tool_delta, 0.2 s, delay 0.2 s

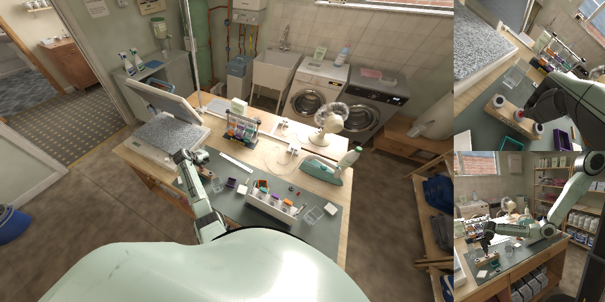R -165 831 565, 0 100 0, 50 0 87, 0, tips 18 50 149, 23 63 150, 8 52 86, -13 49 76. Base. Camera 944, 0 78 63, 100 0 0

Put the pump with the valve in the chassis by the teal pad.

R499501493500500500501t502509498i501491498m500500497r500501498 B500500500
